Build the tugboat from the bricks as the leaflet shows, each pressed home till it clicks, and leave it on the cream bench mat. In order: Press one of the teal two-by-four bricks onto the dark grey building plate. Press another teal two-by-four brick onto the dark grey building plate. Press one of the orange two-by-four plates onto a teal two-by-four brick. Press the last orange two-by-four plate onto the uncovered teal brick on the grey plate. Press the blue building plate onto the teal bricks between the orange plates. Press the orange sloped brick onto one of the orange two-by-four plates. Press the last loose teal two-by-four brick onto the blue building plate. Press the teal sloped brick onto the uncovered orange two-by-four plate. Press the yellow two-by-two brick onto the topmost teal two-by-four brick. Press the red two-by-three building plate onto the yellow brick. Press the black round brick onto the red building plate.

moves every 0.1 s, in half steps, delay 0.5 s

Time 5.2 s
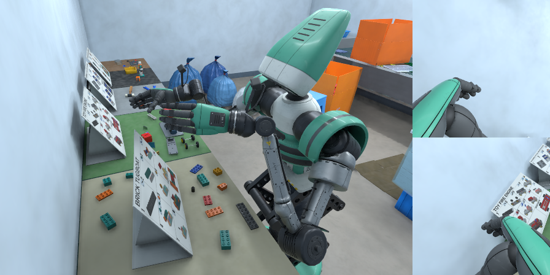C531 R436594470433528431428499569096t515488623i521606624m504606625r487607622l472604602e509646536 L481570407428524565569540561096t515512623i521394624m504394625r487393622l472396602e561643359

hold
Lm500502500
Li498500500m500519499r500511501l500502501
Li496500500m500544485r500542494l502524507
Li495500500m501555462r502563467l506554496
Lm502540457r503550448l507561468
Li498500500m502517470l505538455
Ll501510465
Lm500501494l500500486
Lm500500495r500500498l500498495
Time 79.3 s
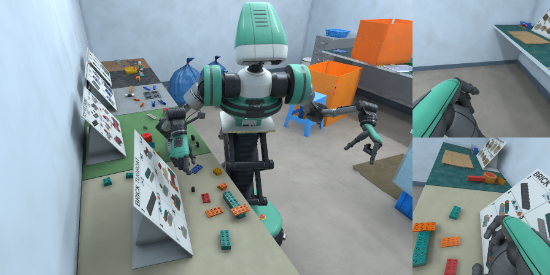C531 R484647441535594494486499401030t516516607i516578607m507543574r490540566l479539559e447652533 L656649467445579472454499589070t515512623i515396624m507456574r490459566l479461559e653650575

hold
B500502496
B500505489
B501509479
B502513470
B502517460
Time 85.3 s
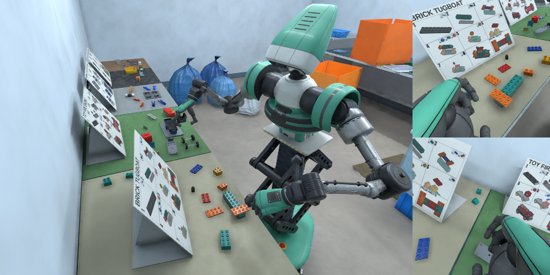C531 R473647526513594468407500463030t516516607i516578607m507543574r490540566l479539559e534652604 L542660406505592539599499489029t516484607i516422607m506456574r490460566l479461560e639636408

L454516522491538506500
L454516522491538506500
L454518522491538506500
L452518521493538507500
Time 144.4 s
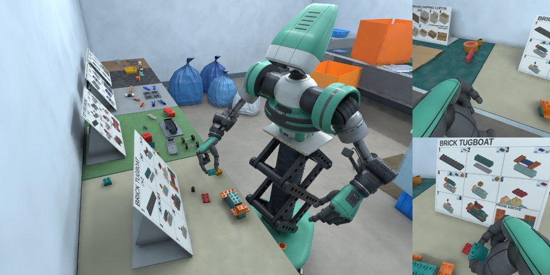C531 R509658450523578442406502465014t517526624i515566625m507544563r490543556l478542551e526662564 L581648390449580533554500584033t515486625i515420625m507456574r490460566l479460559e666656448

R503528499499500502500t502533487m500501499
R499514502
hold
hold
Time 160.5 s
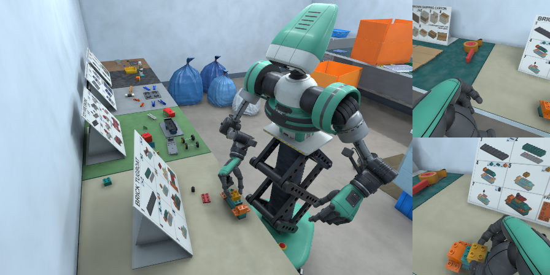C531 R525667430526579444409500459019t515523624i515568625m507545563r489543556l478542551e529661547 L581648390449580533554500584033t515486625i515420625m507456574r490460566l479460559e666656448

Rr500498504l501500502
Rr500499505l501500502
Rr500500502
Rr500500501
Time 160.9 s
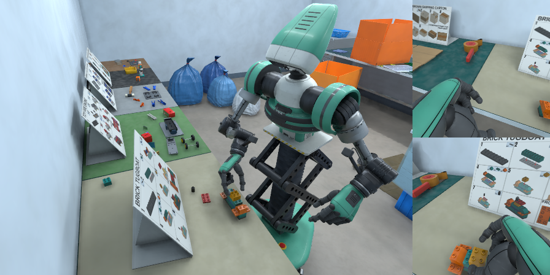C531 R525661430526579444409500459032t515515624i515579625m507544568r490542560l478541555e527660545 L581648390449580533554500584033t515486625i515420625m507456574r490460566l479460559e666656448

Rt500498501i500504501
Rt499490501i499513501
Rt500481500i500520499r500500501
Rt500479498i500520497
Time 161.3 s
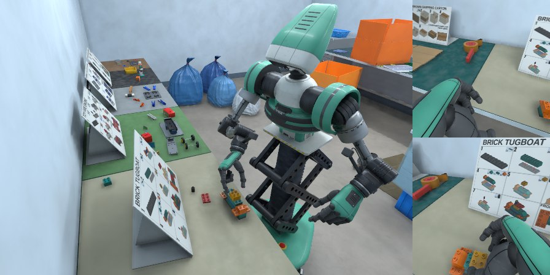C531 R525659430526579444409500458033t515513624i515579625m506544574r490540565l479540559e527659545 L581648390449580533554500584033t515486625i515420625m507456574r490460566l479460559e666656448

Rt500484498
Ri500506499
hold
hold
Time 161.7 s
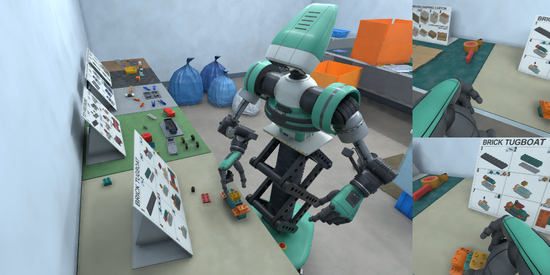C531 R525659430526579444409500458050t515503625i515593626m506544574r490540565l479540559e527659545 L581648390449580533554500584033t515486625i515420625m507456574r490460566l479460559e666656448

hold
hold
R488502518506500502500t500507502i500498501e479490513
R473508540515500503500t500513502i500492502e467484524
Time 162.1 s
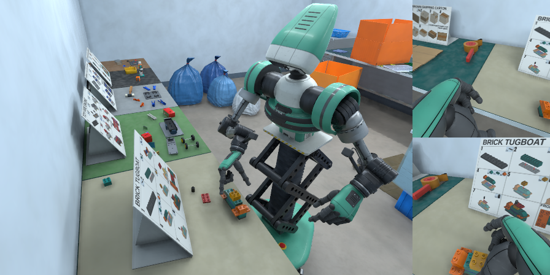C531 R525659430526579444409500458072t515488623i515606624m506544574r490540566l479540559e527659545 L581648390449580533554500584033t515486625i515420625m507456574r490460566l479460559e666656448

R458514559520498506500t500515500i500489501
R449518572520494506500t500511497i500488500
R440522582520492506500t500508493
R435524586519490508500t501509487i500492490
R429526580521490512500t501510485i501488482e469476571
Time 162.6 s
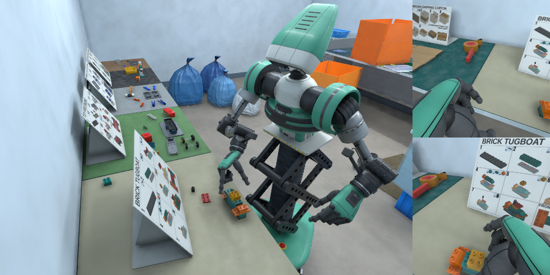C531 R523660434525582448409501459064t515494625i515602625m506544574r490540566l479540559e523658547 L581648390449580533554500584033t515486625i515420625m507456574r490460566l479460559e666656448

R430528564523494513500t500505491e471472550
R451526508526502515500t500503495i500497493
R478522451528508516500t500502499i500500502
R499518420526512515500t500506498i500497501m500500498r500501498l500500499
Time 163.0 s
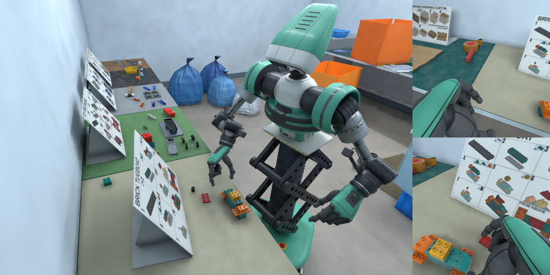C531 R511665450522589461411502454041t515509618i515587623m506544574r490540566l479540559e518655560 L581648390449580533554500584033t515486625i515420625m507456574r490460566l479460559e666656448

R505516421520512513500t500500501i500499499m500500501r500501500l500499500
R508518442512510508500t500503499i501496496m500500499r500500499l500500499
R506520466507506504500t500497500i500502498m500500501r500500501l500500501e502486458
R503516485e495488482
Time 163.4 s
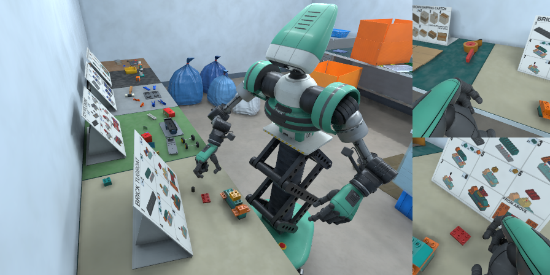C531 R500671454513596477411501454030t516516608i516579609m506544574r490540566l479540559e513651558 L581648390449580532554500584033t515486625i515420625m507456574r490460566l479460559e666656448

Rr500500501
Rt500499500
hold
R500500500499502502500
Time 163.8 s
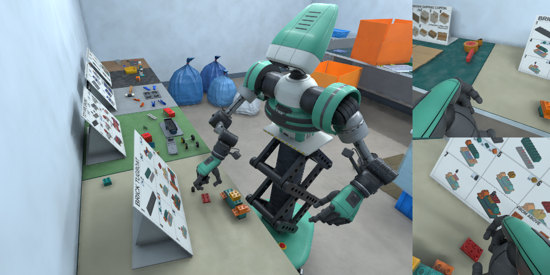C531 R501675442506599487408501461026t516518607i516575607m506544573r490540565l479539559e515649542 L581648389449580533554500584033t515486625i515420625m507456574r490460566l479460559e666656448

R495508497499506502500
R492516494500510500500
R488524492500514500500
R486530493500514500500
R492532494500510500500
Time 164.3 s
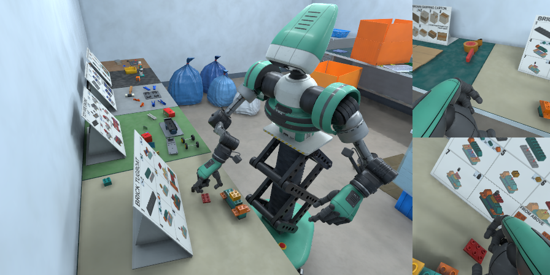C531 R501675441505599487408500461030t516516607i516578607m506544574r490540566l478539560e514648541 L581648390449580533554500584033t515486625i515420625m507456574r490460566l479460559e666656448

R497528498
R500516500500502500500
R499506502
hold
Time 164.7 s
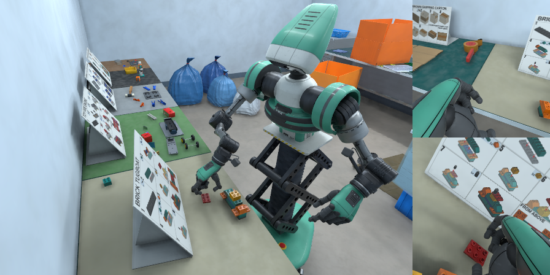C531 R499680440504599487405500469030t516516607i516578607m506544574r490540566l478539560e516649539 L581648390449580533554500584033t515486625i515420625m507456574r490460566l479460559e666656448

hold
hold
R500502500
R500506500
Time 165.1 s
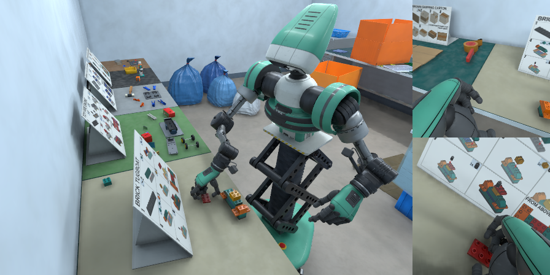C531 R498684439504599487404500471030t516516607i516578607m506544574r490540566l478539560e518650539 L581648390449580533554500584033t515486625i515420625m507456574r490460566l479460559e666656448

R500510500
R500510500
R500510500
R500500500
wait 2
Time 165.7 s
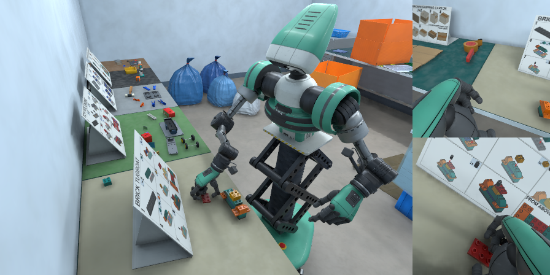C531 R498685439504599487404500471030t516516607i516578607m506544574r490540566l478539560e518650539 L581648390449580533554500584033t515486625i515420625m507456574r490460566l479460559e666656448

hold
hold
hold
R500496500t500501499i500499500
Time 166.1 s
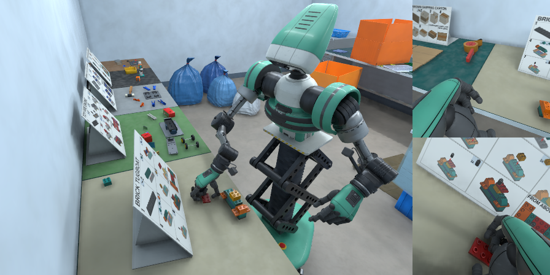C531 R498686439504599487404500471030t516516607i516578607m506544574r490540566l478539560e518650539 L581648390449580533554500584033t515486625i515420625m507456574r490460566l479460559e666656448

R500494500t501505499i501495500
hold
Rt500505500i500495500
Rt500503500i500495500
hold
Rt500501500i500496500
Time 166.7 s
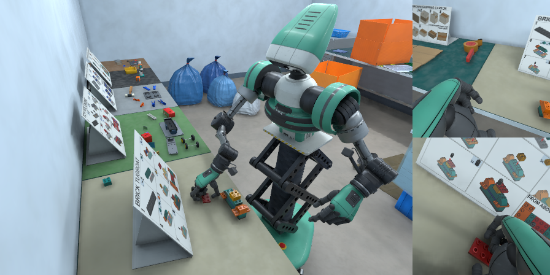C531 R498685439504599487404500471028t516517606i516577607m506544574r490540566l478539560e518650539 L581648390449580533554500584033t515486625i515420625m507456574r490460566l479460559e666656448

Rt500501500i500496500
Rt501503500i501496500
Rt501504500i501495500
Rt501504500i501495500
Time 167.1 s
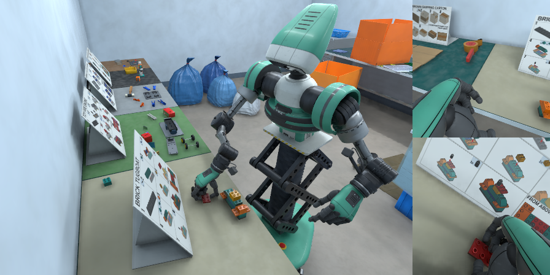C531 R498685439504599487404500471019t517523606i517570607m506544574r490540566l478539560e518650539 L581648390449580533554500584033t515486625i515420625m507456574r490460566l479460559e666656448

Rt500501499i500498499
R502498501t500505498i500495498m500500498r500500498l501500498
R502480501t500508497i501492496m500500497r500500497
R497456501m500500497r500500497l501500497
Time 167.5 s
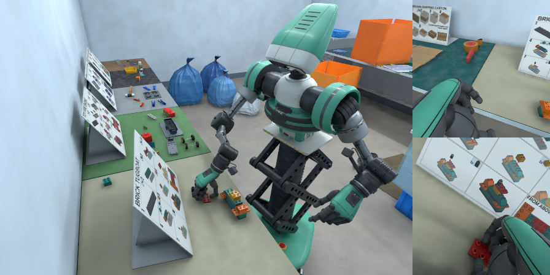C531 R498685439504599486404500471016t517524607i518567608m506544574r490540566l478539560e518650539 L581648390449580533554500584033t515486625i515420625m507456574r490460566l479460559e666656448

R483438496498498499500t501510497i502490496m500500497r500500497
R470434492497492498500m500500497r500500497l501500497
R458438486493484496500m500500497r500500497
R462442481491480496500t500510496m500500497r500500497l500500498
R509448480489482498500m501500497r500501497l500500498
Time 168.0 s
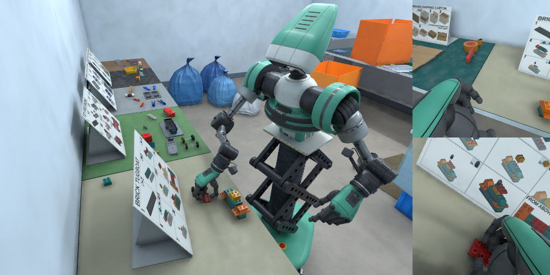C531 R498682439504599486404500471015t517525607i517567608m506544571r490540564l479539558e517649538 L581648390449580533554500584033t515486625i515420625m507456574r490460566l479460559e666656448

R562452479491486503500e500496493
R597458481494490506500m500500497r500501498l500501498
R602462484498492503500
R600470483503494502500
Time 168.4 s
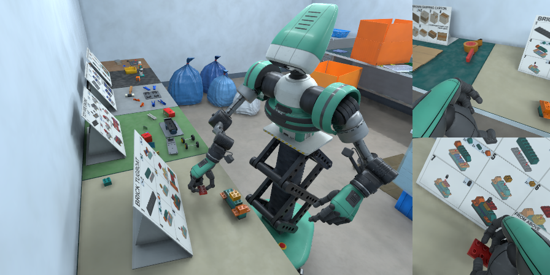C531 R492670437507598484407501464015t517525608i518566608m506544568r490540560l479539555e513645538 L581648390449580533554500584033t515486625i515420625m507456574r490460566l479460559e666656448

R592480482509494501500m500501499r499501499l500501499
R579496483512496501500
R559512487512496501500
R534526492507498500500r500501499l500501499
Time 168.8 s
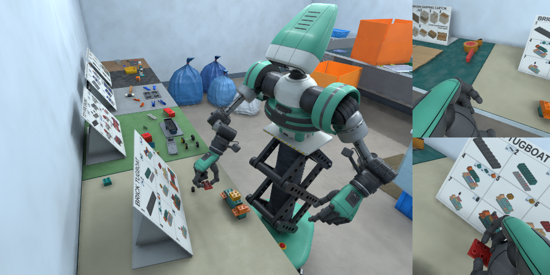C531 R504660433507598479410497456015t517525608i518566608m506544564r491541557l479540552e515645534 L581648390449580533554500584033t515486625i515420625m507456574r490460566l479460559e666656448

R514530497
R502520501501500498500
hold
hold
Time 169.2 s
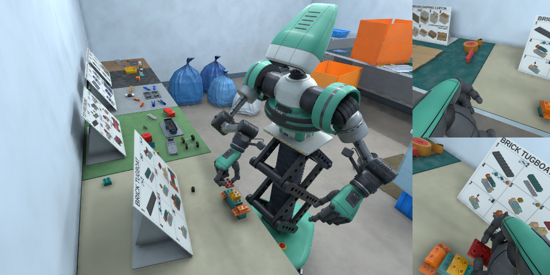C531 R522658430506599485412498453016t517525608i518566608m506545563r490542556l478541551e520644526 L581648390449580533554500584033t515486625i515420625m507456574r490460566l479460559e666656448

hold
R504506501e496498502
R506514502501498498500
R503516502
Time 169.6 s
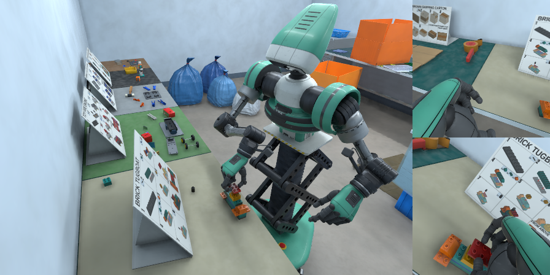C531 R525662430507599487412500452016t517525608i518566608m506545563r490543556l478542551e521645526 L581648390449580533554500584033t515486625i515420625m507456574r490460566l479460559e666656448

R502512501
hold
hold
hold
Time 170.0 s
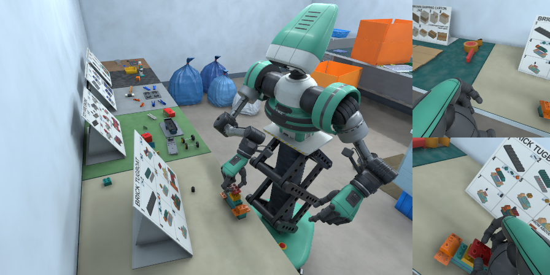C531 R526664430507599488413500452016t517525608i518566608m506545563r490543556l478542551e521645526 L581648390449580533554500584033t515486625i515420625m507456574r490460566l479460559e666656448

hold
hold
R500500500498498499500
R501502503
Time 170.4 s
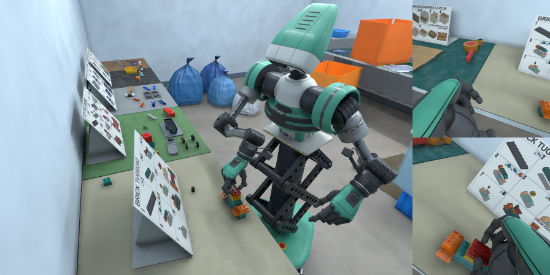C531 R526665430508599488413501451016t517525608i518566608m506545563r490543556l478542551e521646527 L581648390449580533554500584033t515486625i515420625m507456574r490460566l479460559e666656448

R498504503
R496506502
R497506501
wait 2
R504500501
R503500502
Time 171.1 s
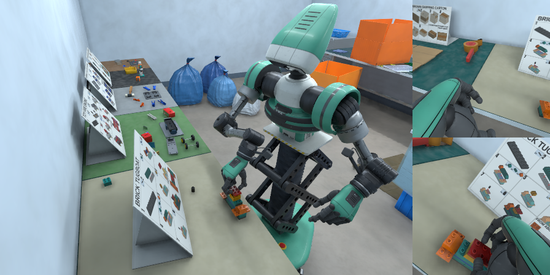C531 R526666430508599487413501450016t517525608i518566608m506545563r490543556l478542551e521646528 L581648390449580533554500584033t515486625i515420625m507456574r490460566l479460559e666656448

R502502504
R498502503
R494502501
R494502498
R497500498
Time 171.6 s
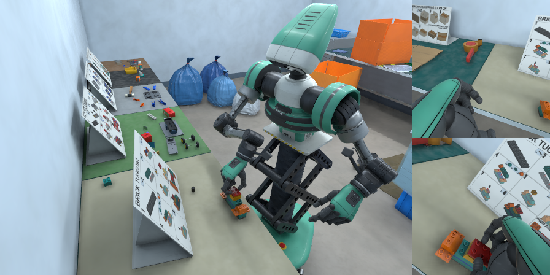C531 R526666430508599487413501450016t517525608i518566608m506545563r490543556l478542551e521646528 L581648390449580533554500584033t515486625i515420625m507456574r490460566l479460559e666656448

R499502497
R501508498
R502512501
R502516501
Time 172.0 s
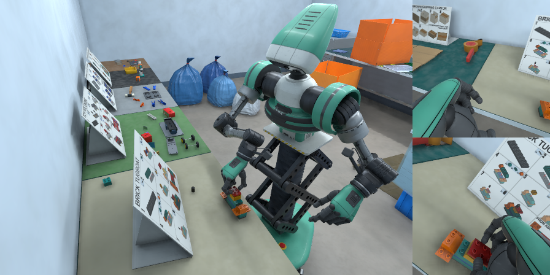C531 R526666431508599487413501450016t517525607i518566608m506545563r490543556l478542551e521646528 L581648390449580533554500584033t515486625i515420625m507456574r490460566l479460559e666656448

R500518500
R500520500
R500524500
R500528500
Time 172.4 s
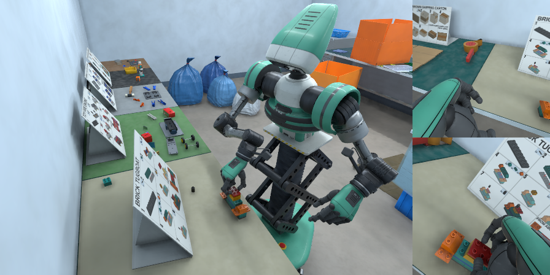C531 R526667431508599487413501450016t517525607i518567608m506545563r490543556l478542551e521647528 L581648390449580533554500584033t515486625i515420625m507456574r490460566l479460559e666656448

R500528500
hold
hold
hold
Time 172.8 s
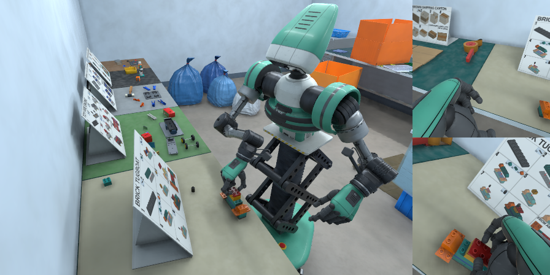C531 R526668430508599486413500450016t517525607i518567607m506545563r490543556l478542551e521647529 L582648390449580532554500584033t515486625i515420625m507456574r490460566l479460559e666656448

R500506500
R500500500
R500498500
hold
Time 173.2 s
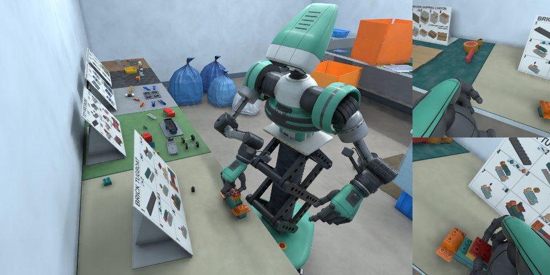C531 R526669430508599486413500450016t518525607i518567607m506545563r490543556l478542551e521648529 L582648390449580533554500584033t515486625i515420625m507456574r490460566l479460559e666656448

R502500501
hold
hold
hold
Rt500505498i501495498 Lt499495500i500505500
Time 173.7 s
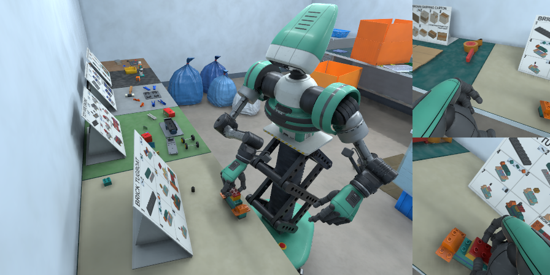C531 R525669430508599487413501450016t518525607i518567608m506545563r490543556l478542551e521648529 L581648390449580533554500584033t515486625i515420625m507456574r490460566l479460559e666656448

R500502500t499500500i500499500 L500502500
Rt500499500i500501500 Lt500495500i501505500
R500500500t500498500i500502500 L496500502t500496500i500504500
Rt500497500i500502500 L479500513501500498500i500504499
R500494500t500497500i500503500 L462502525503500495500t501488498i501513498m500500498r500500498l500500499
R500474500t498492500i499509500m500499504r500500503l500498503 L439504536507498493500t500498500i500501500m499500500r500500501l500501501
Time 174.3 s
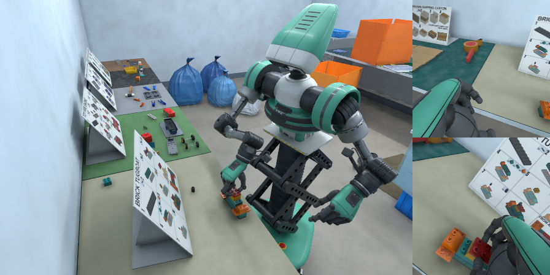C531 R526669430508599487413501450016t518525607i518567608m506545563r490543556l478542551e521648529 L581648390449580533554500584029t515484625i515423625m507456574r490460566l479460559e666656448

R498452503498500499500t498494500i498508500m500498507r500499503l500499503 L424504545509498490500t501491498i501507499m500500499r500500499l500500499
R483444525495502497500m500498507r500498507l501498506e478490514 L412504552511500488500t499504501i499494501m500500501r500500501l500500501
R467444553492504494500m500500506r500499504l501499503e457486543 L407504556511500491500m500500501
R452442574490506493500m500501504e434472569 L400502558509498494500
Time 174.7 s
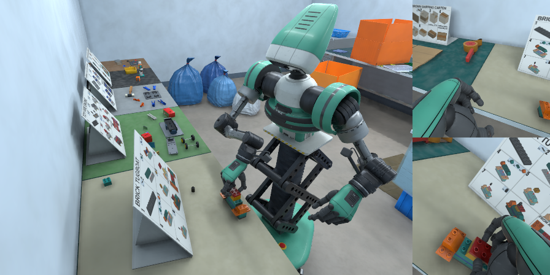C531 R526669430508599487413501450020t518522607i518569608m506545563r490543556l478542551e521647529 L579649391450580533554499584021t515479625i515429625m507456574r490460566l479460559e665656447

R449438584490508491500m500501503r500500502l500500502e433466578 L400500558507498497500
R449434586488508489500e449476579 L402498557t500501500
R450434585490506491500m500500501r500500502 L403498555503500502500e421504459
R450436585490506491500r500500502l500500502 L402500557504498505500
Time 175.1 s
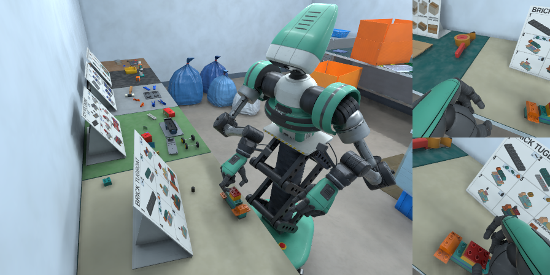C531 R523659435510598484413501452030t516515607i516578608m506543571r490541562l478540556e517645532 L561650402456581539553488584017t515476624i515430625m506457574r490460566l478461559e660653435

R450436585490508491500 L400502558
R449440586488508492500 L401508561501498506500
R448442588488508492500r500499501 L404514563498496506500
R446450591488510492500l501499500 L409522567496496507500
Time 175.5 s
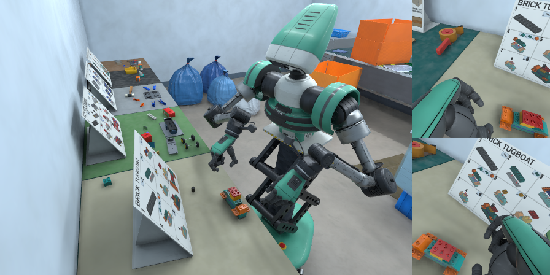C531 R514648450514596476411502455030t516515607i516578608m506544574r490541564l478540558e506641548 L543650413458581541552484584020t515478625i515428625m506457574r490460566l478461560e647652424

R445456596490510493500 L413528569493496507500
R446466598489512495500 L416536571493494507500
R446476601491512496500 L419542573493494507500
R448496602492514497500 L425546572491494506500
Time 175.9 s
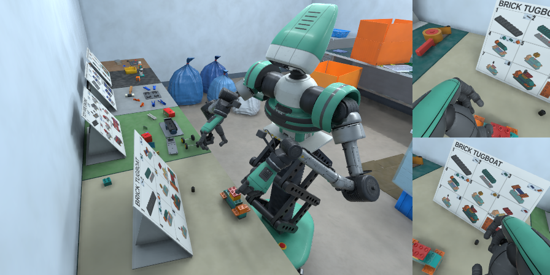C531 R504635467518593468408504460030t516515607i516578608m506544574r490541565l478540559e504640564 L523651425455579542552484584020t515478625i515428625m506457574r490460566l478461560e629655423

R449512601494516501500 L431546567491494506500
R453532594496516502500 L441544559491494506500
R458548590498516503500 L453540548492496504500
R461560587501516503500 L468536534e480504523
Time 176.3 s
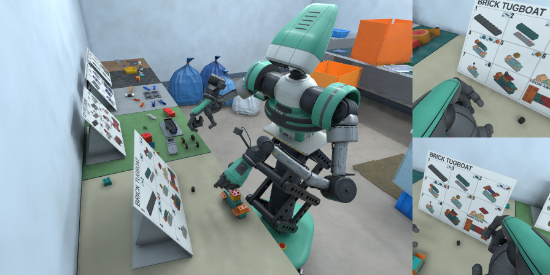C531 R492627486519589458406505467030t516515607i516578608m506544574r490540566l479539559e506638583 L505658438450579537549490587020t515478625i515428625m506457574r490460566l478461560e614660430

R462562585502518504500 L479530520498498503500
R463560584504518505500 L490518508
R466554583507516504500
R470542576509514501500
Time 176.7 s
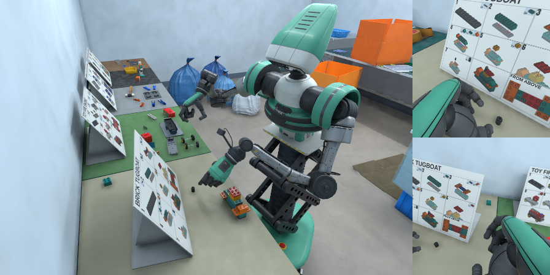C531 R481632508513587452402503479030t516515607i516578608m506544574r490540566l479539559e519640603 L491668452446579529546498589020t515478625i515428625m506457574r490460566l478461560e605663440

R475530565508512498500
R483518551508508498500
R487510537506506499500
R494504520
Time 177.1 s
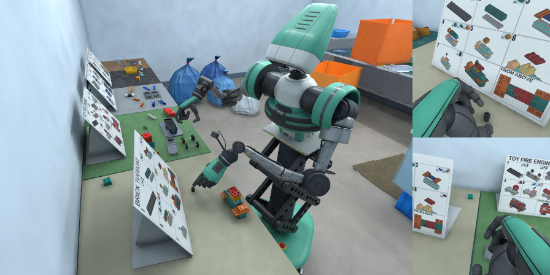C531 R473644526505588453400501490030t516515607i516578608m506544574r490540566l479539559e537646612 L488672455445579528545500589020t515478625i515428625m506457574r490460566l478461560e604663441

hold
R500500500
hold
L498502499
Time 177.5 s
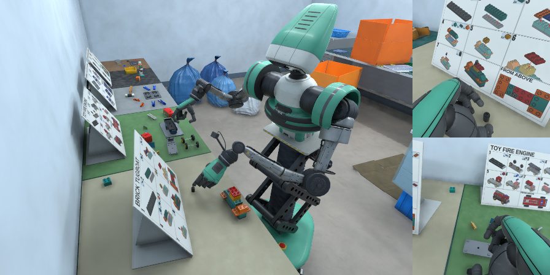C531 R469649537503590457400502496030t516515607i516578608m506544574r490540566l479539559e542647613 L488672455445579528545500589020t515478625i515428625m506457574r490460566l478461560e604663441

L489516495
L480530491
L480538491
L484536494
L494524498
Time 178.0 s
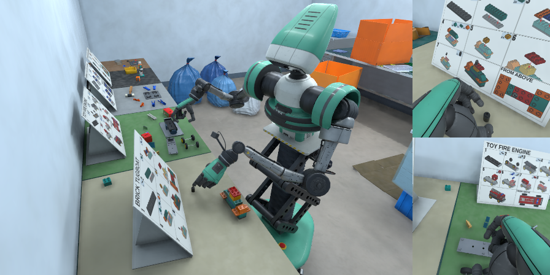C531 R468649538503590457400502497030t516515607i516578608m506544574r490540566l479539559e543647613 L488672454445579528545500589020t515478625i515428625m506457574r490460566l478461560e604663441

hold
hold
hold
hold
